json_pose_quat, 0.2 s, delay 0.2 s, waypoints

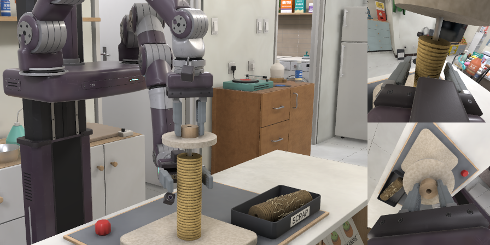R 552 -183 280, 1 1 -100, -70 -72 -1, 39. L 556 -185 159, 80 -61 -1, -61 -80 0, 80. Base. Camera 1158 -997 508, -59 78 -20, 79 61 0
{"right": {"position": [0.552, -0.183, 0.280], "rotation": [0.004, -0.926, 0.376, -0.002], "gripper": 0.039}, "left": {"position": [0.556, -0.185, 0.159], "rotation": [0.225, 0.672, -0.226, 0.668], "gripper": 0.080}, "base": [0.000, 0.000, 0.000]}

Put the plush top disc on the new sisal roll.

{"right": {"position": [0.553, -0.183, 0.268], "rotation": [0.005, -0.925, 0.381, 0.002], "gripper": 0.028}, "left": {"position": [0.557, -0.185, 0.158], "rotation": [0.220, 0.674, -0.223, 0.669]}}
